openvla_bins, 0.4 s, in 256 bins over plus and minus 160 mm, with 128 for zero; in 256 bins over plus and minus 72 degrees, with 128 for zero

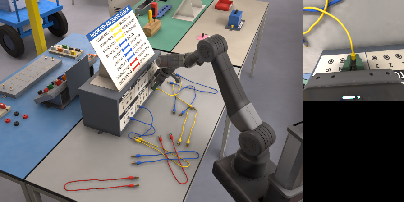R 20 -80 1889, -42 60 68, -41 55 -73, 13. Camera 1136, 0 -80 -60

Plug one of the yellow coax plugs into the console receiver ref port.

129 128 128 128 128 128 0
